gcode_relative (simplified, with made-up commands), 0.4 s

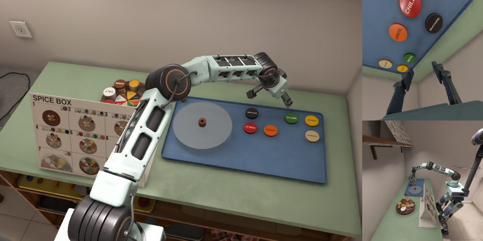R 709 -402 110, 37 -34 -86, 67 74 -1, 61. Base. Camera -165 -257 1043, 59 18 -79, 22 -97 -6

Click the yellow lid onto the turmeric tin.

G91 G1 X-2.5 Y-80.4 Z-31.1 A-1.0 B-0.4 C-0.8 S60.6
